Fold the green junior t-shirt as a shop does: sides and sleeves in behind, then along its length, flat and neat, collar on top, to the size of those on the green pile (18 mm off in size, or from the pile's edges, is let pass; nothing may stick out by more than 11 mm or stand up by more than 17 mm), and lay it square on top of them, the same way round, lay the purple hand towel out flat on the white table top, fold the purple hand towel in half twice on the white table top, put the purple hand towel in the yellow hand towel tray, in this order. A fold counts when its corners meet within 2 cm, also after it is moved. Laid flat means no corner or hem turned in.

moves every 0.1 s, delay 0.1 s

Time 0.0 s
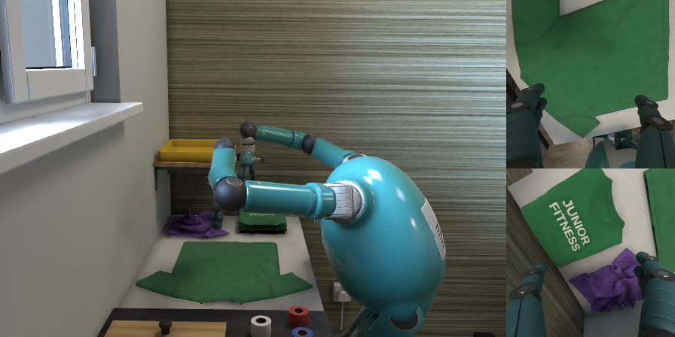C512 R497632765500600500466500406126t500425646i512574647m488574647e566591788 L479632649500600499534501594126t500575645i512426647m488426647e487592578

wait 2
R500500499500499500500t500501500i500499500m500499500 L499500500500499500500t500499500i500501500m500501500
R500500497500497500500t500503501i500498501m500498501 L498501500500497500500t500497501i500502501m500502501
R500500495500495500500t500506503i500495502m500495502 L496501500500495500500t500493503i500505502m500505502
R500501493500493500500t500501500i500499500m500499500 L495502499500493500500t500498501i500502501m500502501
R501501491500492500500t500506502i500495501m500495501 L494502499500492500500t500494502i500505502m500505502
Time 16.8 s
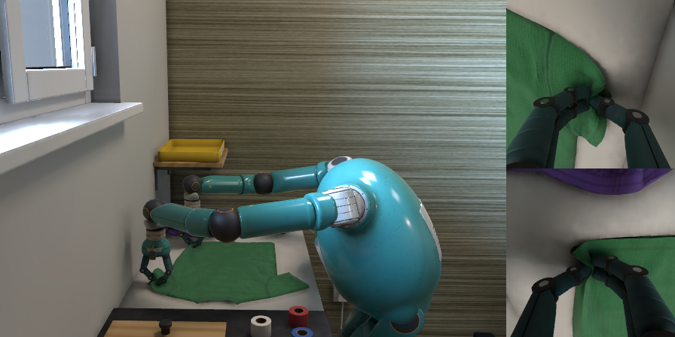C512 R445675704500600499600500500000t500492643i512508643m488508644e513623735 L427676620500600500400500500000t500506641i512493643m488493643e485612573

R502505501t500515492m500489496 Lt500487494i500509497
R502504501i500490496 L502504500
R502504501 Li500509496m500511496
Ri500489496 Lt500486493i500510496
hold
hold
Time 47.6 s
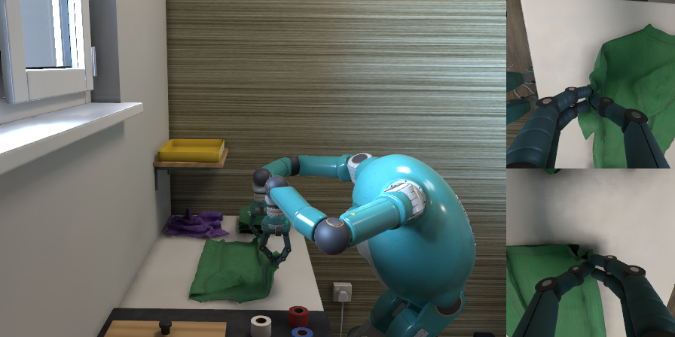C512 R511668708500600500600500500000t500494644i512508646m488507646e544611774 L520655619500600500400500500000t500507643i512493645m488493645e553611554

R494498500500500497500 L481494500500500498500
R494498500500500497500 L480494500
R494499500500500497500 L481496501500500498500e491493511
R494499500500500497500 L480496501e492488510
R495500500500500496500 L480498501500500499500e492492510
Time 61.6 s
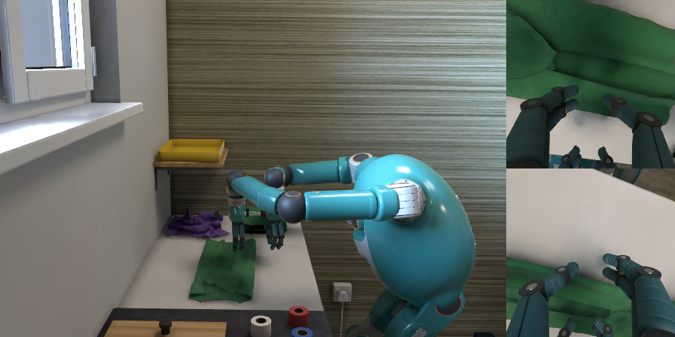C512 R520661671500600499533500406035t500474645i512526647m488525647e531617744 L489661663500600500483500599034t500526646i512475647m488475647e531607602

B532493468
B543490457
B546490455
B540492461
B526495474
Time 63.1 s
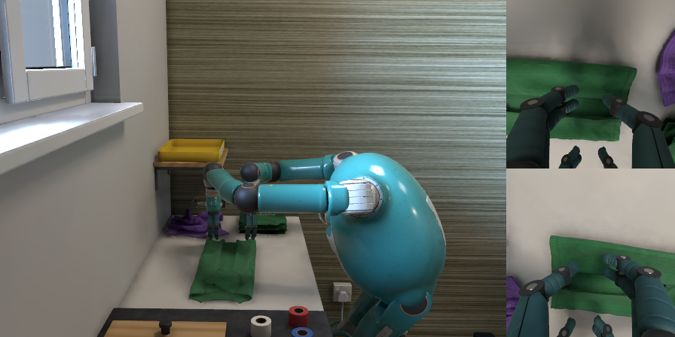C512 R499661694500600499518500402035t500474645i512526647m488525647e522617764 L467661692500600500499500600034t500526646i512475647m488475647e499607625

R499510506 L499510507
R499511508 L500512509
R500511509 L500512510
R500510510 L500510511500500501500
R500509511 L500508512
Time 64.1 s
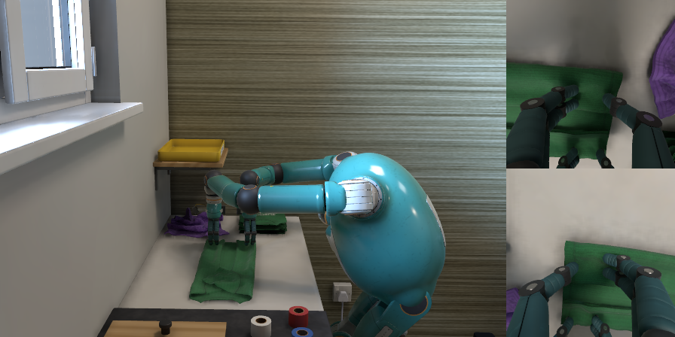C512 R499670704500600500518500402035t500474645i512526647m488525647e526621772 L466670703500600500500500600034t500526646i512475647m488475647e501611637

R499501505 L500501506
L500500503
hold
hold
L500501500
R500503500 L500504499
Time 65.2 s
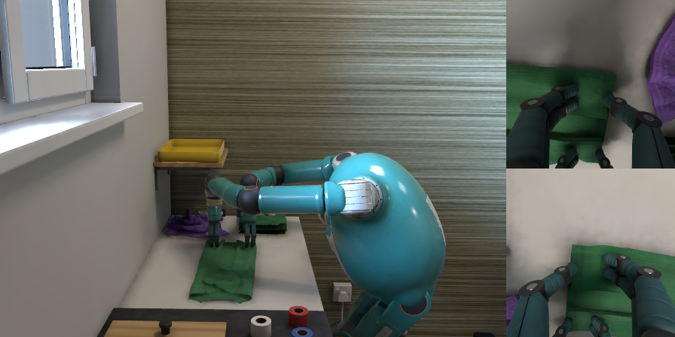C512 R499674706500600500518500402034t500474645i512526647m488525647e528623774 L466674705500600500500500600034t500526646i512475647m488475647e502613640

L499504500
hold
Lm500499500
hold
R500503500
Rm500501500 Lm500499501
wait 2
R500502499t500504499i500497499m500497499 L500504499t500496499i500502500m500502500
Rt500508498i500494499m500494499 L500503498t500492498i500505499m500505499
R500503498t500514496i500490498m500490498 L499503497t500488496i500509498m500508498
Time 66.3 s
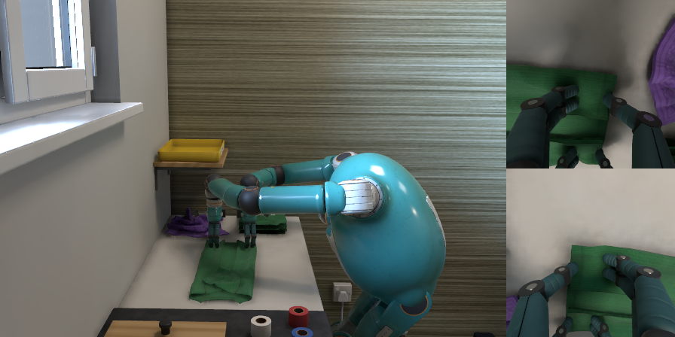C512 R499674706499600500518500402033t500474645i512525646m488524646e528623774 L466674705500600500500500600033t500526646i512475646m488476646e502613640

Rt500515495i500488497m500488497 Lt500485495i500511497m500511497
R500502499t500513496i500489497m500489497 L500503498i500510498
R500502499t500507498 Lm500506499
R500502498t500502501i500497500m500496500 L500502498t500497500
R501502498t500499502i500499501m500499501 L500503498t500499501i500502500m500501501
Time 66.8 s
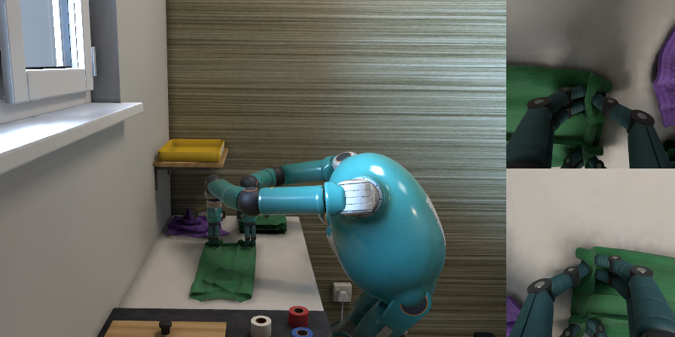C512 R499675705500600500518500402004t500491641i512512643m488512643e527624773 L466675704500600500499500600007t500511641i512486644m488487644e502614638

R501502498t500498502i500500501m500500501 L500503498
R500503498t500498502i500501502m500501502 L500503498m500501501
R500503498 L500504498t500498500
R501503498i500501501m500500501 L500504497t500497499i500502500m500501500
R501503497t500501500i500500501 L500504497t500495499i500504500m500502500
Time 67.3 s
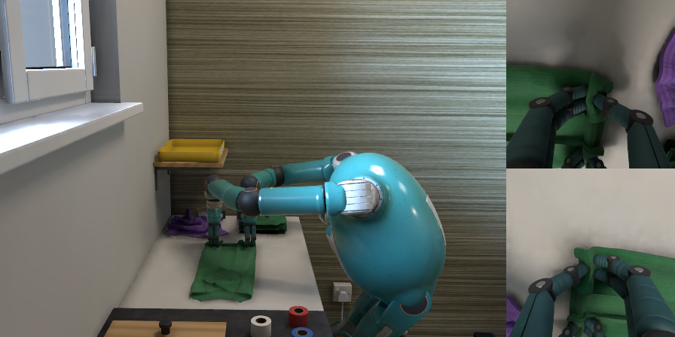C512 R499675704499600500518500402005t500488643i512511644m488511645e527624773 L466675703499600500500500600007t500512643i512488644m488488644e502614637

Rt500503500i500499500m500499500 L500504497t500493497i500505499m500504499
R501504498t500505499i500497500m500497500 L500504496t500490497i500506499m500505499
R501503497t500506498i500496499m500496499 Lt500490496i500507498m500506498
R501503497t500509497i500494498m500494498 L499504497t500489496m500506498
Rt500510496i500493498m500493498 L499504496t500489495i500507498m500507498
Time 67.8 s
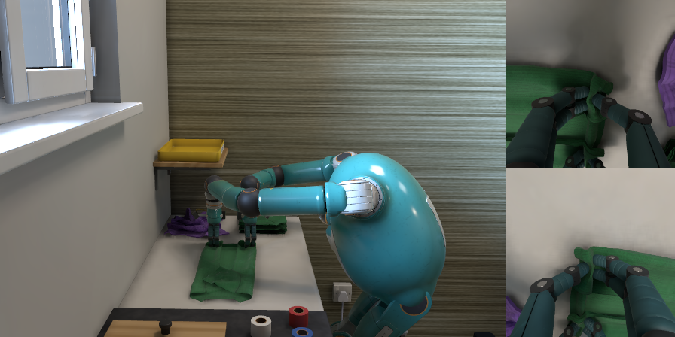C512 R499675703499600500518500402003t500490643i512510645m488509645e527624772 L466675702499600501500499600003t500510643i512490644m488490644e501614636

R500503498t500511495i500492497m500492497
R501503497t500511495 L500504496t500489495i500508498
R501503497i500492497m500491497 Lm500507498
R501503497 L500504496
Lt500488495
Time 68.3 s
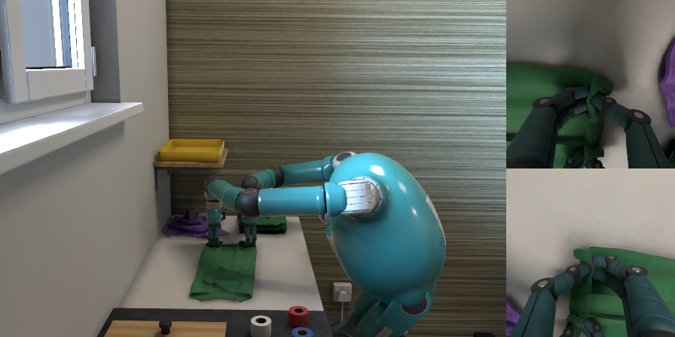C512 R499675702499600500518500402001t500491643i512509644m488508645e526624771 L466675701499600501500499600002t500510643i512491644m488490644e501614635

R500504498t500512495 L499504497m500507497
Ri500491497 L499504497
Li500508497m500508497
R501503499
Rm500491496
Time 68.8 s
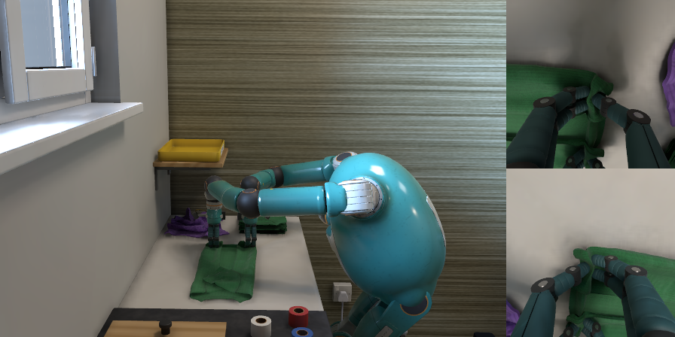C512 R499675701499600500518501402001t500490643i512508645m488508645e526624770 L466675700499600501500499600002t500510643i512491645m488491644e501614634

hold
L499503498
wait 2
R500502499 L499502498
R500501499 L499501498
R500498498 L499498498
R500494498500500499500 L500494497501500500500
R500490497501501499500t500512494i500491496 L500489497t500488495
R500487496 L500486496
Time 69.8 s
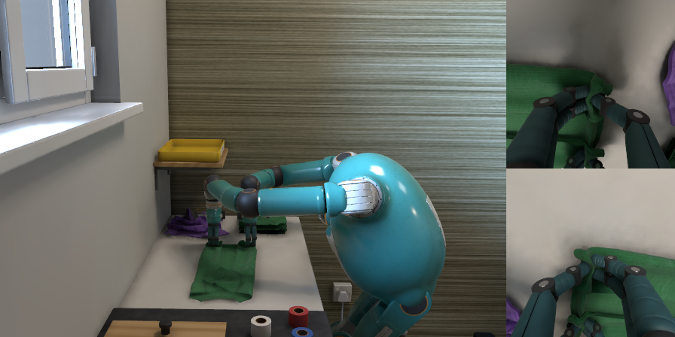C512 R499673701500600500518500402000t500491643i512508645m488508645e525623770 L466674699500600501500499600002t500509643i512491645m488490644e501613633

R500484495501500500500 L500484495501500499500i500509497
R500482494502500500500 L500483494502500499500m500509497
R500481492502500500500e493482492 L500482493t500488494i500510496
R500482492502500499500e493475492 L500481491502500500500
R500482492e493473491 L500481491t500487494m500510496
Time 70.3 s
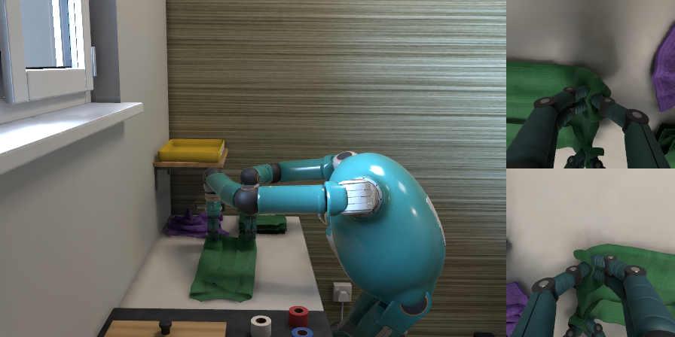C512 R499663697500600504517503402000t500491643i512508645m488508645e522614765 L466664696500600504500496600001t500509643i512491645m488490645e499608627

R500483490502500500500e494474491 L499482490502500500500
R500484490e494479488 L499484490
R499482489502500500500e495479488 L499483490502500500500i500510496
R499483489e496478487 L500484489
R500484489502500500500e497480487 L500483488502500500500
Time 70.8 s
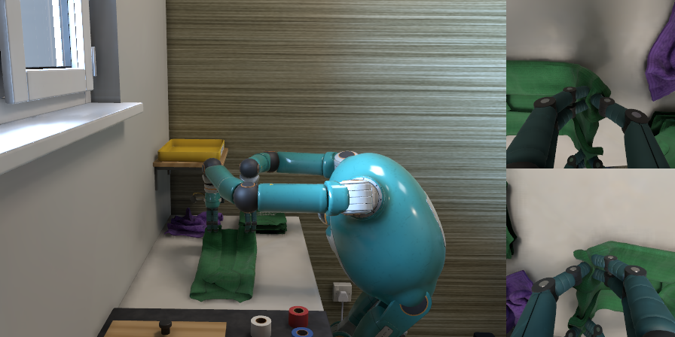C512 R499655693501600507517507402000t500491643i512508645m488508645e519604760 L466655691500600507500493600001t500508644i512491645m488490645e499605621

R500485489e497480486 L500484489
R500486488502499500500e498478486 L499486488501500499500
R500486487e498482484 L499486487502500499500
R500485486501500500500e499481484 L499484486502500500500
R500487486502500499500e500479483 L500487485
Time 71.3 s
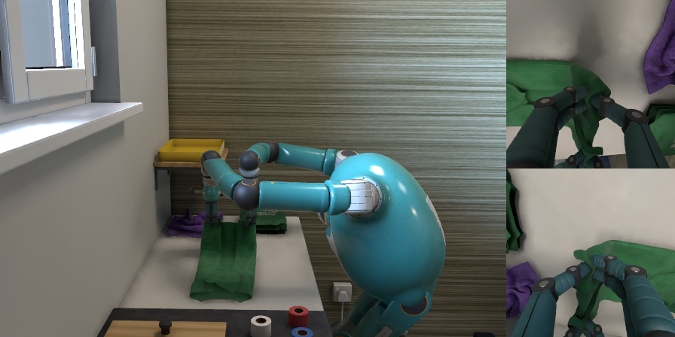C512 R499646686500600510518510402000t500491643i512508645m488508645e518592752 L465646685500599510500490599001t500508644i512491645m488490645e499601614

R499487486502500500500 L500486486501501500500
R499488486 L500487487502500500500
R500490488501500500500e501488487 L500491489
R500493491e502485488 L499493491501500500500
R500495493e502487490 L500494493
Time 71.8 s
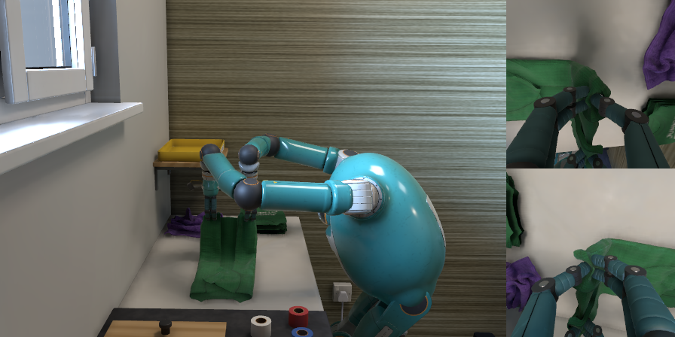C512 R499639679501599513517512402000t500491643i512508645m488508645e518584743 L466639677500599513500487599001t500508644i512491645m488490645e500599606

R500496495e501493493 L500496495
R500498497 L500499497
hold
R500500500501500500500
L500499500
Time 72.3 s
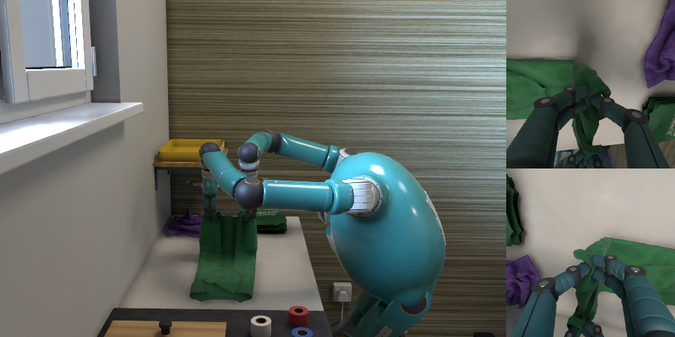C512 R499638676501599513518512402000t500491643i512508645m488508645e519580740 L466638675500599513500487599001t500508644i512491645m488490645e501598604

R500500500
hold
hold
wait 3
B499502500
B499507500
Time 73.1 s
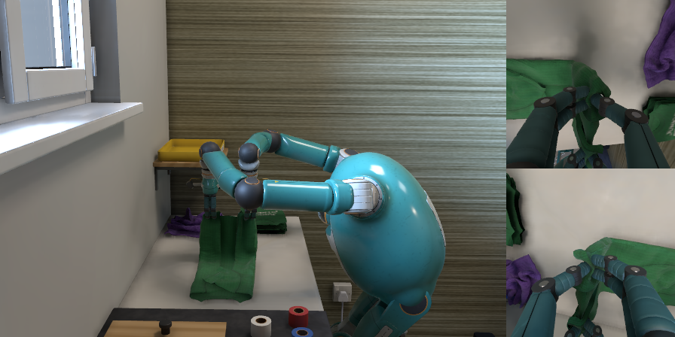C512 R499637676501599514518513402000t500491643i512508645m488508645e519580740 L466637675500599513500487599001t500508644i512491645m488490645e501598604

L500500499 B499513500
B498518500
B497523500
B497527500
B496531500
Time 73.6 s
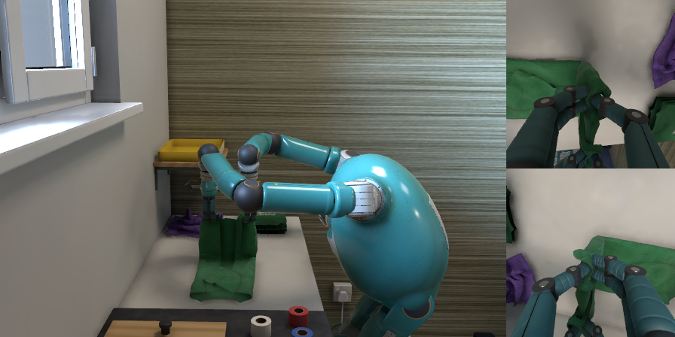C512 R499637667501599514518513402000t500491643i512508645m488508645e518580732 L465637666500599513500487599001t500508644i512491645m488490645e500598596

B496533500
B496535500
B496536500
B496535500
B496534500
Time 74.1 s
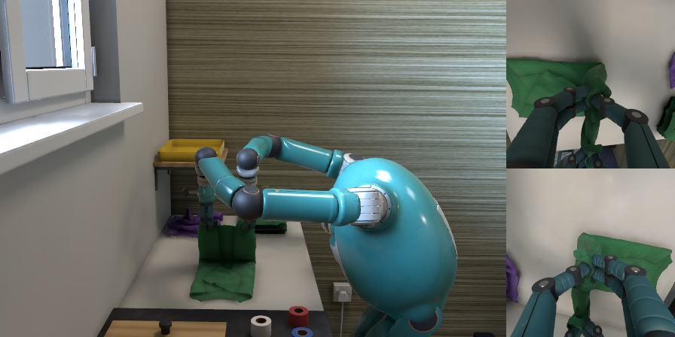C512 R498637648501599514518513402000t500491643i512508645m488508645e518580714 L465637647500599513500487599001t500508644i512491645m488490645e500598578

B496532500
B496529499
B497526500
B498522500
B498516500
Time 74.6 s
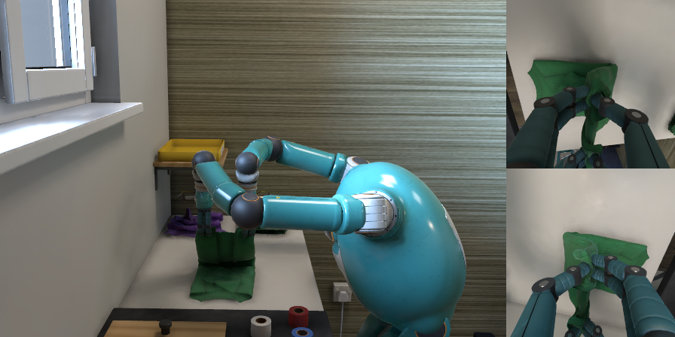C512 R498637632500599514518514402000t500491643i512508645m488508645e518580697 L465637630500599513500487599001t500508644i512491645m488490645e500598561

B499511500
hold
hold
hold
hold
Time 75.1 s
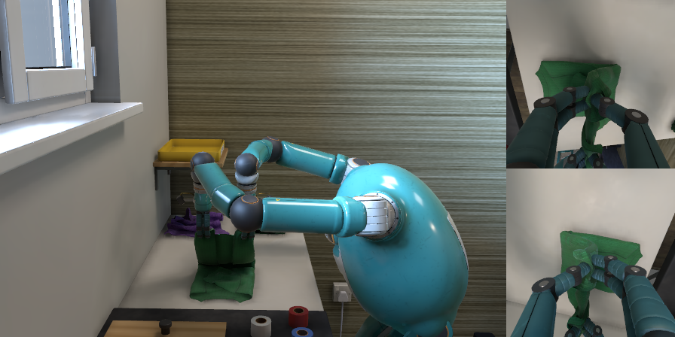C512 R498637628501599514517513402000t500491643i512508645m488508645e517580692 L464637627500599513500487599001t500508644i512491645m488490645e499598556

hold
hold
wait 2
R500500499 L500501499
R500501498 L500501498
R500503496 L500503496
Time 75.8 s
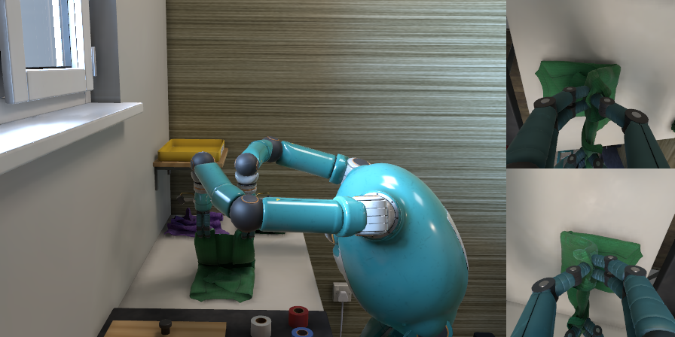C512 R498637628501599514517513402000t500491643i512508645m488508645e517580691 L464638627500599513500487599001t500508644i512491645m488490645e499598556

R500504494501500500500 L500504494501500500500
R500506492 L499506492
R500507490501500500500 L499507490502500500500
R500509488502500500500 L499508489
R500509487 L500510487502500500500
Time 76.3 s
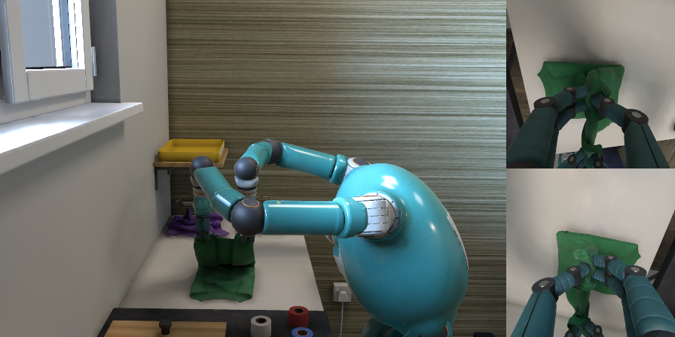C512 R498641624501599515517515403000t500491643i512508645m488508645e517582686 L464640623500599515500485599001t500508644i512491645m488490645e501600550

R500510486501500501500 L500511487502500500500
R500511487502500501500 L499511486502500500500
R500512487502500500500 L499511487502500500500
R500512487 L500512487502500500500
R500512487502500500500 L500512488502500500500
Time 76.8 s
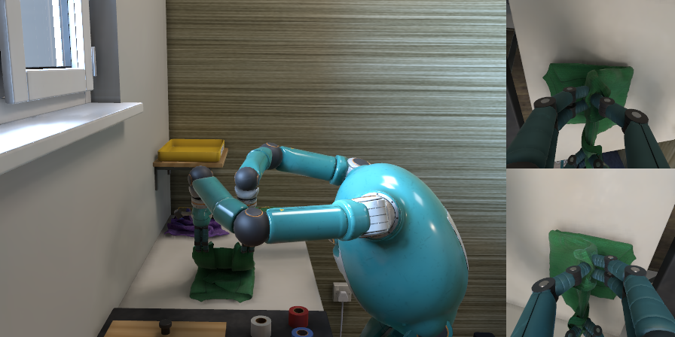C512 R497646617500598519517518403000t500491643i512508645m488508645e517585677 L464647616500598519500481598001t500508644i512491645m488490645e503604542

R500512488 L500512488502500500500
R500512488502500500500 L500512488502500500500
R500513488502500500500 L499513488502500500500
R501513488503500500500 L499513489503500500500
R500514489 L500513489
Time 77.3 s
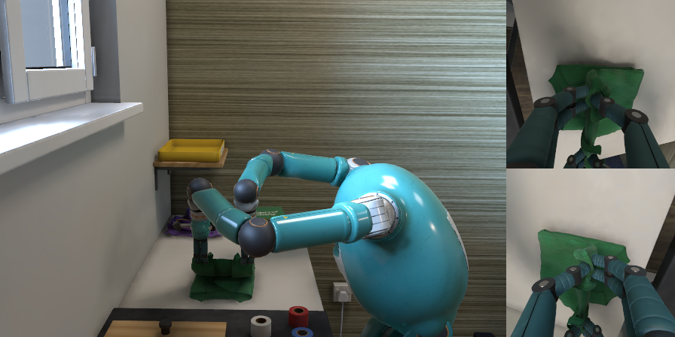C512 R497652611500598522517522404000t500491643i512508645m488508645e517588669 L464653610500597522500478597001t500508644i512491645m488490645e506607536

R500513490502500500500 L500513490502499500500
R500514490502500500500 L500514490503499500500
R500515490503499501500 L500514491503500500500
R500515491503499501500 L499514491503500500500
R501513493502500500500 L499513493
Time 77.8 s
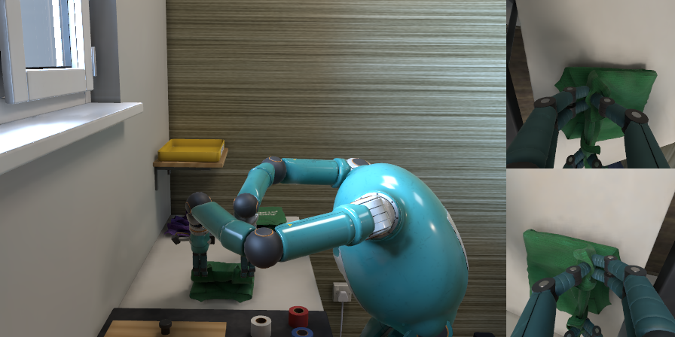C512 R497660605500596527518527405000t500491643i512508645m488508645e519593660 L464660604500596527500473596001t500508644i512491645m488490645e509611530

R500511495502500500500 L500512494502500500500
R500509496502500500500 L500510496
R500508496 L500507497501500500500
R500505497 L500505498501500500500
R500503499 L500503498
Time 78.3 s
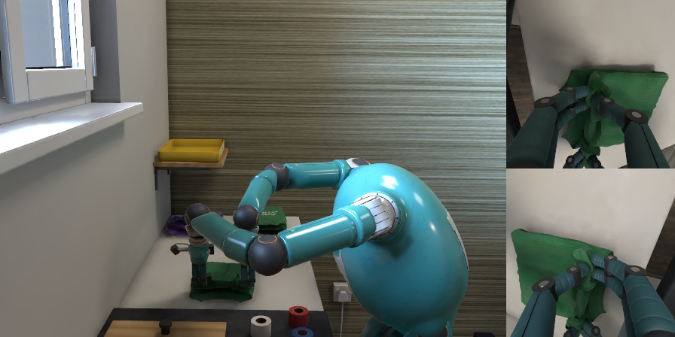C512 R497666602500595531518530406000t500491643i512508645m488508645e522598654 L464666601500595530500470595001t500508644i512491645m488490645e512615526

hold
R500500500
R500500500501500500500
hold
R500500499500500500500
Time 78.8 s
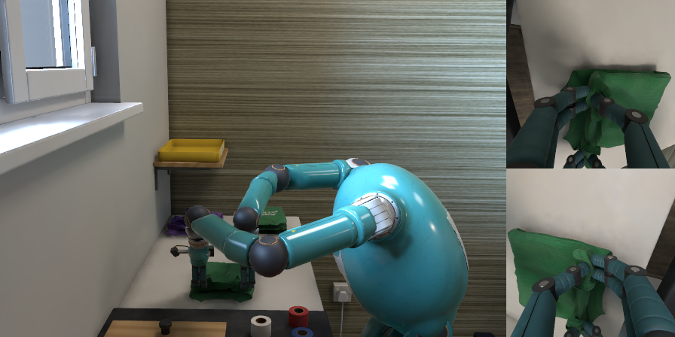C512 R498667602500595531518531407000t500491643i512508645m488508645e522598653 L464667601500595531500469595001t500508644i512491645m488490645e512615526

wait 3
Rt500511495 Lt500488494
Rt500510496i500493497m500492497 L500501500t500490495i500508497m500508497
R500501499t500509496m500493497 L500501499t500491496m500507497
Rt500506498i500496499m500496499 L500501499t500494497i500505498m500505498
R500501499t500499500i500502500m500502500 L500501499t500502500i500499500m500499500
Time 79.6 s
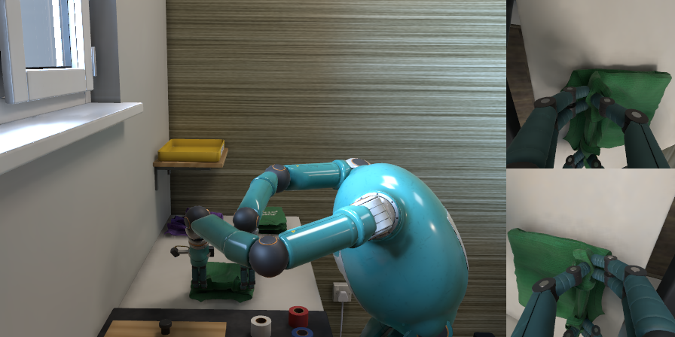C512 R497667602500595531518530406000t500491644i512508645m488508645e522598653 L464667601500595531500469595001t500508644i512491645m488490645e512615526

Rt500494502i500506502m500506502 Lt500507501i500495501m500495501
R500500500499500500500t500492502i500508501m500507501 L500500500t500509501i500493501m500493501
R500499501t500490502i500508501m500508501 L500499501499500500500t500509502i500492501m500493501
R500498502499500500500t500494500i500505500m500505500 L501498502t500506501
R499497503499500500500t500496500i500504500m500504500 L501498503499500500500i500496500m500496500
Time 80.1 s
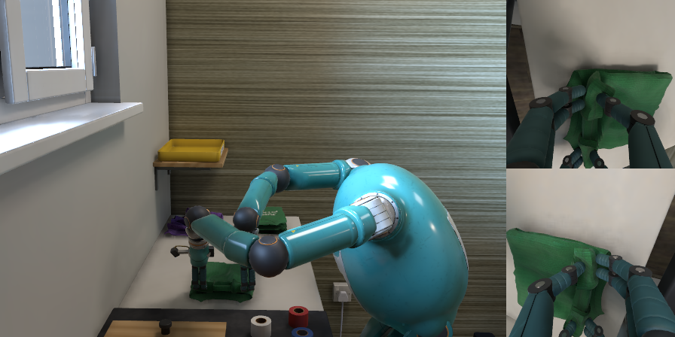C512 R497667602500595530518530406017t500482646i512516646m488516647e522598653 L464667601500595530500470595018t500518645i512484647m488483646e512615526

R499497503499500500500t500497500i500504500m500504500 L501498503t500504500i500496500m500496500
R499498502499500500500t500497500i500504500m500504500 L501498503499500500500
R500498502499500500500t500496500i500504500m500504500 L501498503t500504500i500496500m500496500
R500498502498500500500t500496500i500504500m500504500 L500498502498501500500t500503500i500496500m500496500
R500499502497500500500t500496500i500504500m500504500 L500499502497500500500t500504500i500496500m500496500
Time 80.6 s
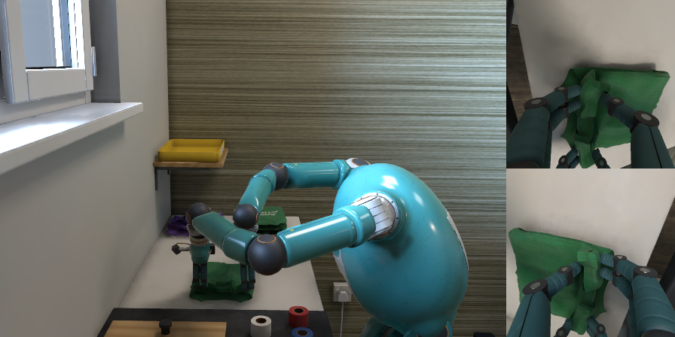C512 R497666603500596528518528406027t500477645i512521646m488522647e521597656 L465666602500596529500471596028t500523646i512478647m488478646e511614527

R500500502496500500500t500495500i500505500m500505500 L500500502496500500500t500505500i500495500m500495500
R500500502494500500500 L500500502495500500500
R500500502494500500500t500494500i500506500m500506500 L500500502494500500500t500506500i500494500m500494500
R500500502494500500500t500496500i500504500m500504500 L500501501493500500500t500503500i500496500m500496500
R501501501494500500500t500494500i500506500m500506500 L500500501494500500500t500506500i500494500m500494500
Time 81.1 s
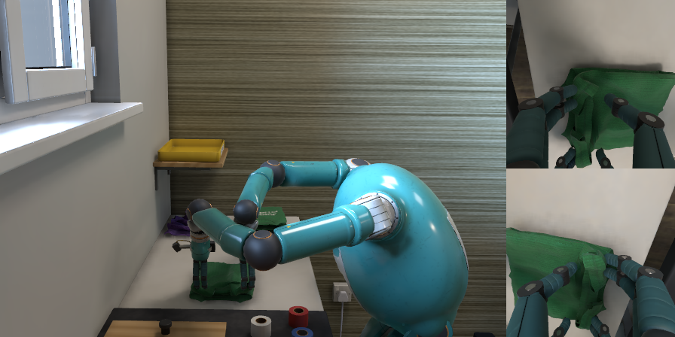C512 R497666604500598519518519403040t500471646i512528647m488528647e518596663 L465666603500598519500481598041t500530646i512472647m488472647e509613531

R501501501495501500500t500497500i500504500m500504500 L501501501495500500500t500503500i500496500m500496500
R501501501496500500500t500495500i500505500m500505500 L500501501496500500500t500505500i500495500m500495500
R501501500497500500500 L500501501497500500500
R500500501498500500500i500503500m500503500 L500500501498500500500t500503500m500497500
L500500500
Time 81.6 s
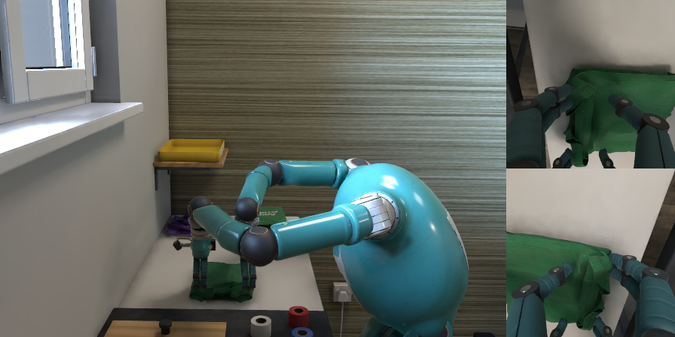C512 R498666604500599511517511402053t500464646i512534647m488534647e516597669 L465666604500599511500489599053t500536646i512465647m488465647e506612535

R500500500 Li500499500
hold
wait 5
R500500500499500500500 L500500500499500500500
hold
R499500500499500500500 L500500500499500500500
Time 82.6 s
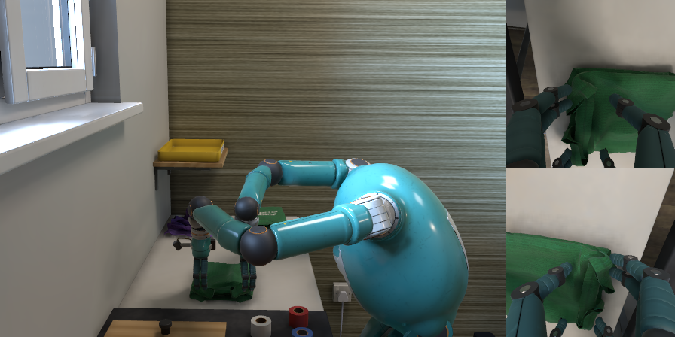C512 R498666604500600510517510402054t500464646i512535647m488535647e516597670 L465666603500599510500490599055t500536646i512465647m488465647e506612536

R499501499498500500500 L501500500498500500500
R499501499497500500500 L501500500497500500500
R499500499496500499500 L501500500496500500500
R498500499495500499500 L501501499496500500500
R498501498495500500500 L501501499495500500500
